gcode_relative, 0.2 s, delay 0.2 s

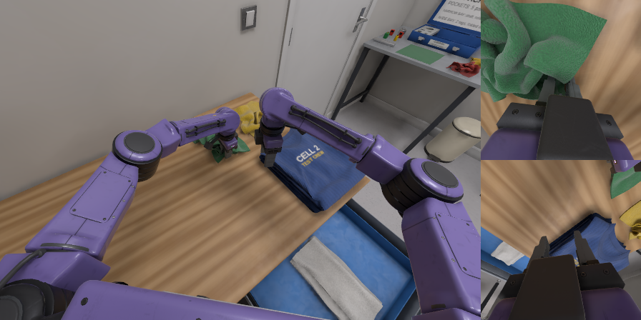R 542 -21 983, 0 0 -100, 97 25 0, 51. L 661 149 837, 11 9 -99, -75 -65 -14, 25. Base. Head 8 52. Camera 122 10 1488, 61 9 -79, 14 -99 0

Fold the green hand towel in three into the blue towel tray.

T2 G91 G1 X2.7 Y2.2 Z0.1 A0.0 B0.2 C0.0 S13.5
